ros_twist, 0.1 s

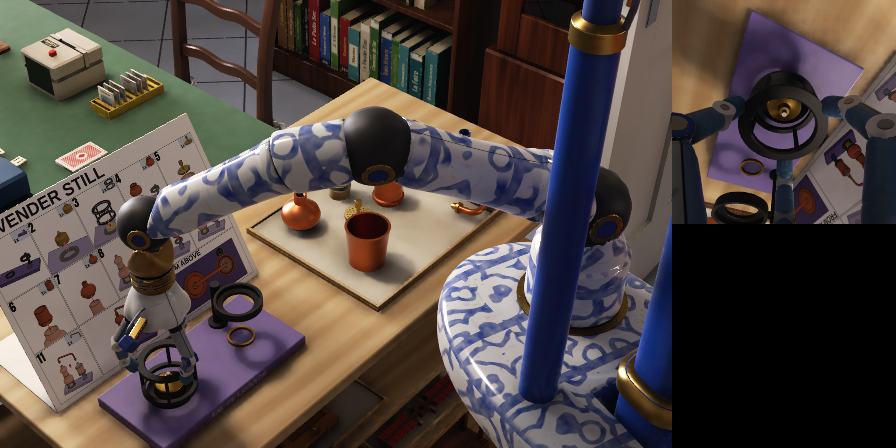R 291 548 94, 0 0 -100, 97 25 0, 76, tips 0 -47 146, 39 23 147, -39 23 146. Base. Camera -781 841 1221, 68 -37 -63, -48 -88 0

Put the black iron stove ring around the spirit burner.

twist: {linear: {x: 0.000, y: 0.000, z: 0.000}, angular: {x: 0.00, y: 0.00, z: 0.00}}
gripper: {position: 0.061}
thumb: {thumb_x: 0.000, thumb_y: 0.000, thumb_z: 0.000}
index: {index_x: 0.000, index_y: 0.000, index_z: 0.000}
middle: {middle_x: 0.000, middle_y: 0.000, middle_z: 0.000}
cmd_vel: {linear: {x: 0.000, y: 0.000}, angular: {z: 0.00}}
